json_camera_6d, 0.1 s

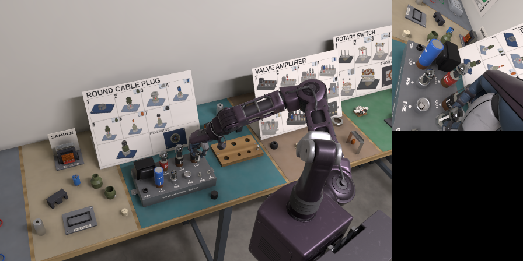R 5 84 1390, -3 72 69, -97 -18 15, 9, tips 13 24 104, 13 52 105, 6 38 53, -8 35 47, -18 35 43. Base. Camera 1162, 4 -72 -69
{"arm": {"position": [0.005, 0.084, 1.390], "rotation": [-0.236, 0.668, -0.706, -0.971, -0.185, 0.150], "gripper": 0.009, "thumb": [0.013, 0.024, 0.104], "index": [0.013, 0.052, 0.105], "middle": [0.006, 0.038, 0.053], "ring": [-0.008, 0.035, 0.047], "little": [-0.018, 0.035, 0.043]}, "base": [0.000, 0.000, 0.000]}

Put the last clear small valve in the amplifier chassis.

{"arm": {"position": [-0.024, 0.106, 1.383], "rotation": [-0.303, 0.651, -0.696, -0.952, -0.236, 0.194], "gripper": 0.000, "thumb": [0.014, 0.036, 0.101], "index": [0.015, 0.041, 0.101], "middle": [0.006, 0.038, 0.052], "ring": [-0.008, 0.035, 0.047], "little": [-0.018, 0.035, 0.043]}, "base": [0.000, 0.000, 0.000]}
